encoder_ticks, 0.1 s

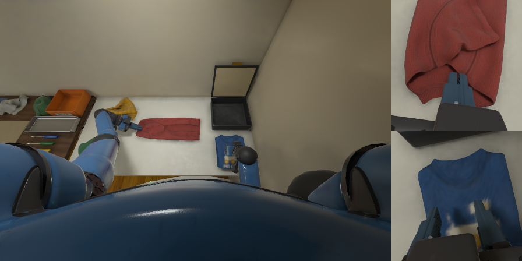R joints -5 -31 139 -3 -81 5, 344 -202 106, 47 0 -88, 0 -100 0, 50. L joints 37 38 34 35 -102 -129, 514 387 20, 0 -71 -71, -100 0 0, 2. Torso joints 685. Base. Head 0 63. Camera 93 0 811, 46 0 -89, 0 -100 0
1989,1700,3630,2019,1131,2107,50,2471,2483,2439,2447,893,578,2,685,0,0,2048,2050,2764

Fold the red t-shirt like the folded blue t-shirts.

1989,1699,3631,2019,1131,2106,50,2469,2442,2537,2448,868,598,1,685,0,0,2048,2050,2764
